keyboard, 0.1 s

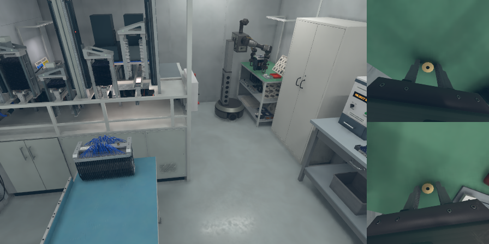R 1396 1235 3759, 0 100 0, 65 0 -76, 40. L 1301 1236 4192, 0 100 0, 65 0 -76, 40. Base. Camera 1252, 0 51 86, 100 1 0

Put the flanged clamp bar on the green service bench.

R> r3 L> r3
